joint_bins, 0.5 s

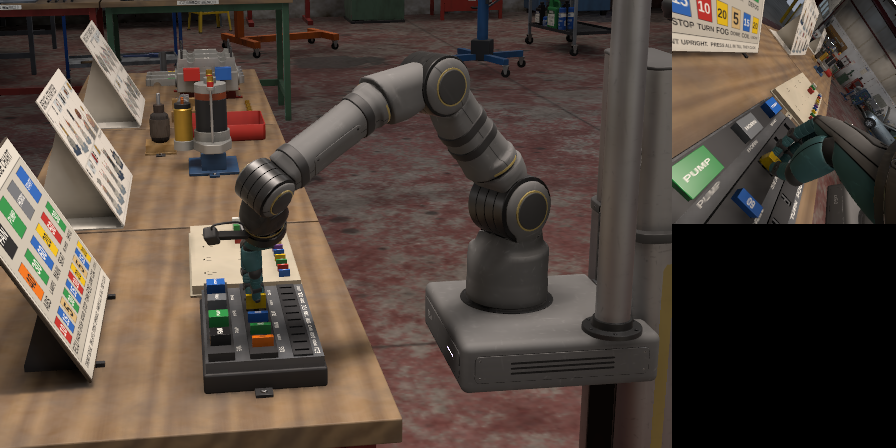R joints -27 30 2 87 -34 84 125, 472 108 58, -2 -1 -100, 5 -100 1, 4, tips 12 30 104, 20 46 105, 4 46 105. Torso joints 444. Base. Camera 534 1672 628, -11 -95 -29, -99 12 -1

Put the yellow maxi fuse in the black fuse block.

127 132 128 131 128 122 132 0 129 139 121 127 122 125 128 123 125 128 128 128 128
